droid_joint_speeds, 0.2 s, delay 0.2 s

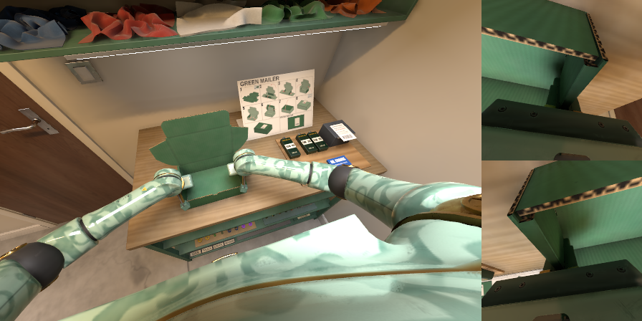R joints 37 26 -67 90 43 -83 -94, 482 -133 898, 46 -1 -89, 1 100 -1, 9. L joints 43 26 -75 89 45 -81 -89, 479 118 898, 45 -1 -89, 0 100 0, 9. Torso joints 486. Base. Camera 97 -22 1514, 57 -18 -80, -30 -95 0

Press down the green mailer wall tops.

[0.00, -0.03, 0.00, -0.01, 0.00, -0.04, 0.02, 1.00, 0.00, 0.03, 0.00, 0.01, 0.00, 0.03, -0.02, 1.00, 0.000, 0.000, -0.145, -0.01]
